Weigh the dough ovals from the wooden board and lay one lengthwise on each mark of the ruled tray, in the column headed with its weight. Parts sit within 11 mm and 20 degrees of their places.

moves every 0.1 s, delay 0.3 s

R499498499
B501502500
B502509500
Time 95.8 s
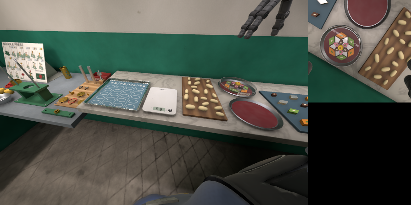C541 R613515381500600500405500470152t500408677i515590678m485590678e625437269 E482541

B504518500
B506527500
B508535499
R499499498 B509543499
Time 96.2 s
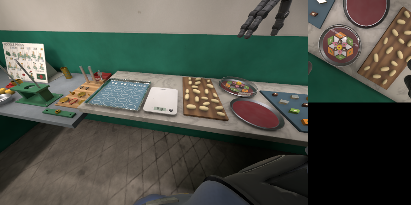C541 R612515381499600500405499470152t500408677i515590678m485590678e623437270 E482541

B511550500
B512555500
B513560499
B514564499
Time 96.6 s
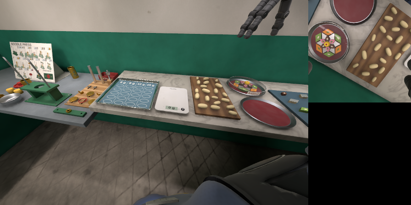C541 R612515381500600500405500470152t500408677i515590678m485590678e624437270 E482541

B515568500
B515569500
B515569499
B515568499
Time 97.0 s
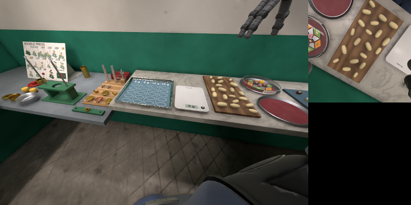C541 R612515381500600500405500470152t500408677i515590678m485590678e628437270 E482541

B515566500
B514562500
B513558500
B511552500
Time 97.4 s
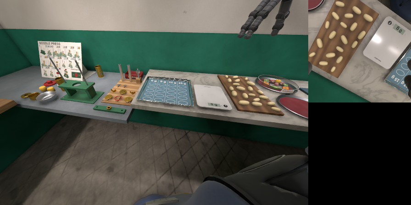C541 R613515381500600500405500470152t500408677i515590678m485590678e625437270 E482541

B510546499
B509538499
B507530500
B504521500
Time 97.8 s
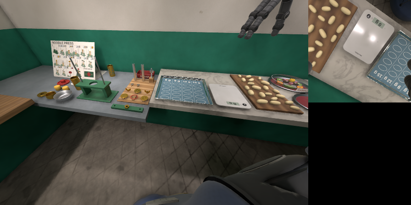C541 R613515381500600500405500470152t500408677i515590678m485590678e625437270 E482541

B502512500
hold
hold
hold
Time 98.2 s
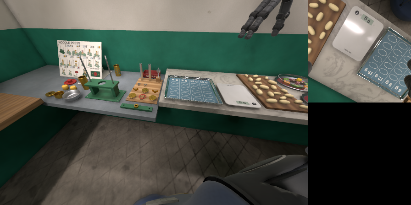C541 R613515381500600500405500470152t500408677i515590678m485590678e626437270 E482541

hold
hold
hold
hold
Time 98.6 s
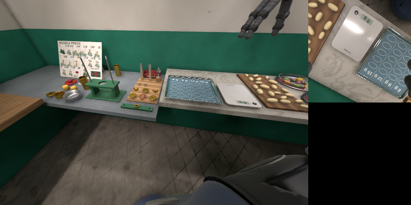C541 R613515381500600500405500470152t500408677i515590678m485590678e625437269 E482541

E499500
E486493
E458480
E425463
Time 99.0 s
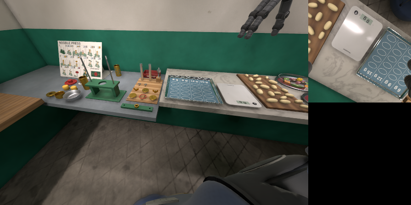C541 R613515381500600500405500470152t500408677i515590678m485590678e625437270 E482541

E397450
E386445
E394449
E420461
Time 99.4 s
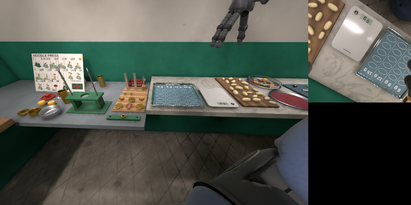C532 R559519409500600500419500441152t500408677i515590678m485590678e605440306 E464532

hold
hold
hold
hold
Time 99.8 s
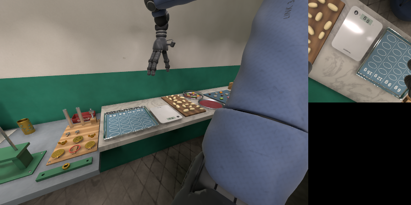C523 R497522418500600500442500418152t500408677i515590678m485590678e574444336 E445523

hold
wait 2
R504506503500502500500t500507500i500493500m500493500e501502502
R509515508500504500500t500512500i500488500m500488500e504504504
R516525515500507500500t500511500i500489500m500489500e512512513
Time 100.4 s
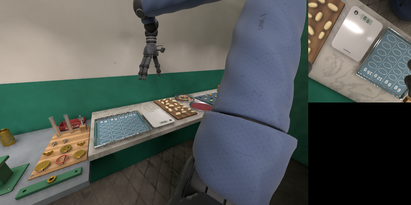C523 R495522418500600500443500418152t500408677i515590678m485590678e573444337 E444522

R521532520500510500500t500509499i500490499m500490499e517517519
R523536523501511500500t500507499i500489499m500489499e512513514
R524537523501511500500t500506500i500489500m500489500e511513513
R524535523501510500500t500506500i500488500m500488500
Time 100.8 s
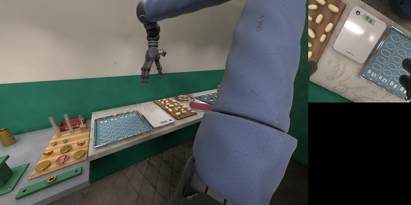C523 R501533425500600499435499424134t500421677i515577678m485577678e577448341 E444522

R524536524501510500500t500507500i500487500m500487500
R524537524501511500500t500508500i500488500m500488500
R524538523501511500500t500508500i500488500m500488500
R522538522501511500500t500508500i500488500m500488500
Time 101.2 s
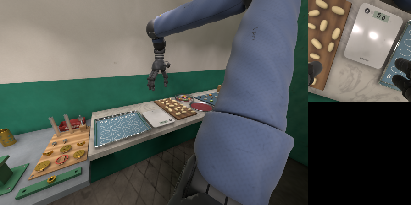C523 R510547434500600500425499433115t500428677i515565678m485565678e582455348 E444522

R521539521500510499500t500509500i500488500m500488500
R519541518500510499500t500510500i500488500m500488500
R516542515501510500500t500510500i500488500m500488500
R511536510501509500500t500510500i500488500m500488500
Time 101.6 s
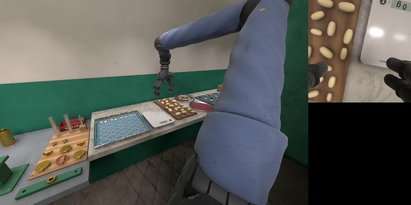C523 R520565444499600500415499447090t500437677i515550678m485550678e588465357 E444522

R505526504501506499500t500511500i500488500m500488500
R501513500501503499500t500512500i500488500m500488500
R500503499501501500500t500512500i500489500m500489500
Rt500512500i500495500m500495500
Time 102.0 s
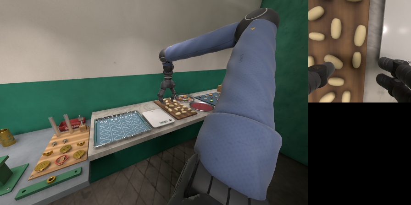C523 R526582450500600499409499459065t500449677i515536678m485536678e593475364 E444522

Rt500512500i500496500m500496500
Rt500512500
Rt500502499i500497499m500497499
R500497498t500507498i500492498m500492498
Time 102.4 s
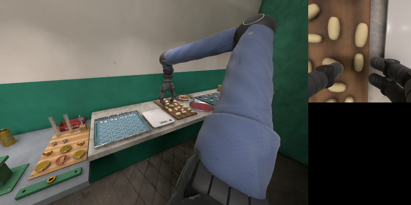C523 R526584451500600500408500460037t500465677i515525678m485525678e593476364 E444522

R500496497t500502500i500499500m500499500
Rt500508498i500496499m500496499
Rt500500501i500504501m500504501
R500498499t500501501
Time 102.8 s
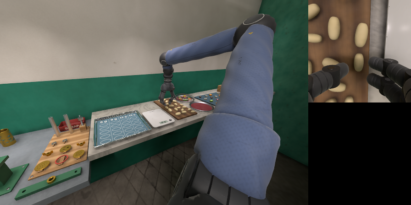C523 R526584450500600500408500460026t500472676i515521677m485521677e594476364 E444522

hold
R500499499
R501501499
R501503500
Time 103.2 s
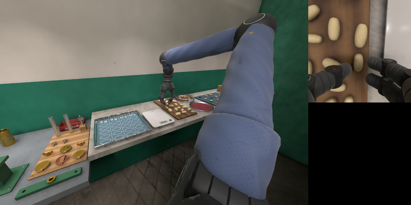C523 R526584450500600500408500460026t500475677i515523678m485523678e594476364 E444522

R501504501500499500500e499503504
R501504500e499503503
R501504499e501504503
R501504499
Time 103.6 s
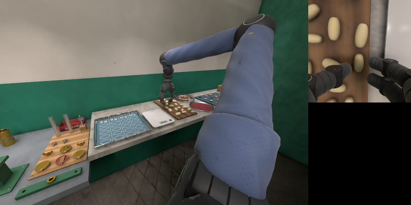C523 R526585451500600500408500460026t500475677i515524678m485524678e593476364 E444522

R501504499
R500504499
R500504499
R500504498
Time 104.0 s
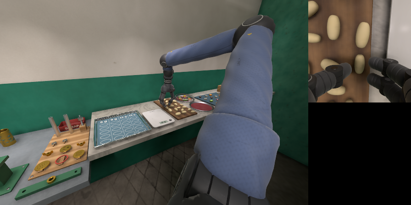C523 R526588451500600500409500460026t500475677i515524678m485524678e594477365 E444522

R500504498
R500503499
R500504499
R500504499
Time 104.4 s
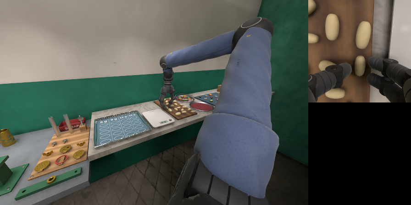C523 R526590451500600500409500460026t500475677i515524678m485524678e594478366 E444522

R500504499
R500503499
R500498499
hold
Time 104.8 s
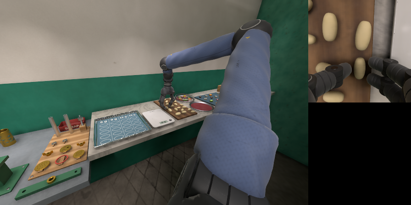C523 R526593451500600500409500460026t500475677i515524678m485524678e594480367 E444522

hold
R500498498
hold
hold
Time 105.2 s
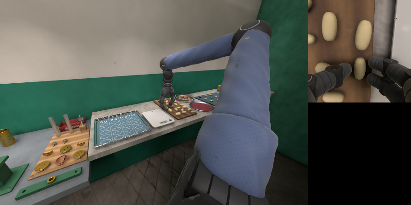C523 R526593451500600500409500460026t500475677i515524678m485524678e594480367 E444522

Rt500503500i500497500m500497500
Rt500505500i500496500m500496500
Rt500505500i500495500m500495500
Rt500505500i500495500m500495500
Rt500505500i500495500m500495500
Rt500505500i500495500m500495500
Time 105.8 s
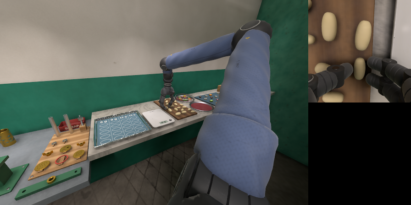C523 R526593451500600500409500460019t500479677i515520678m485520678e594480367 E444522

Rt500502499i500499500m500499500
Rt500504498i500498499m500498499
R500498499
R500490498501498500500t500505499i500496499m500496499
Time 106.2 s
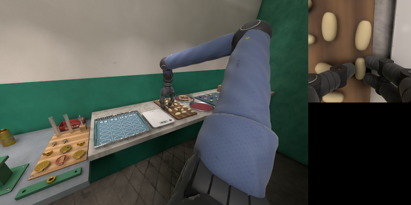C523 R526592451500600500409500460013t500481677i515517679m485517678e594480367 E444522

R499481496501496500500
R494477488500492501500
R489480480500486501500
R486485475500483500500
